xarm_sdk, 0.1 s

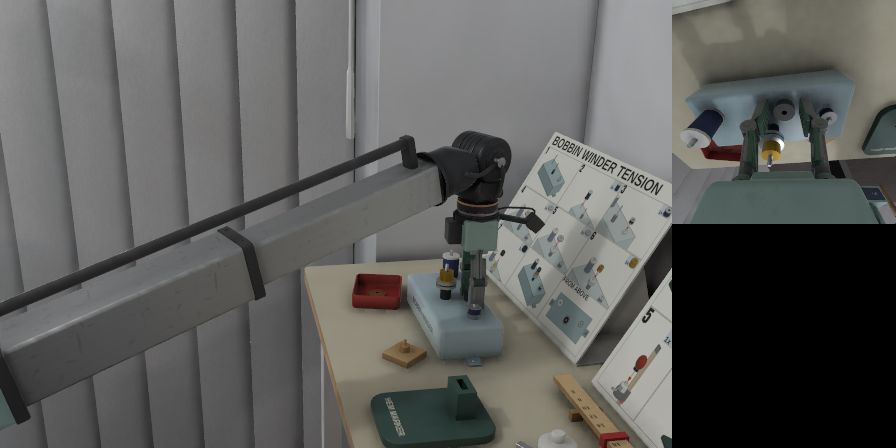R 888 558 70, 0 0 -100, 10 -100 0, 39. Base. Camera 694 -557 576, -2 94 -33, 100 2 0
arm.set_servo_cartesian([888.1, 558.5, 70.2, 179.9, -0.2, 5.5])
arm.set_gripper_position(350)
base.move(0.0, 0.0, 0.0)

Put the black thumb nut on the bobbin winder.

arm.set_servo_cartesian([888.3, 558.2, 70.0, 179.9, -0.2, 5.5])
arm.set_gripper_position(287)
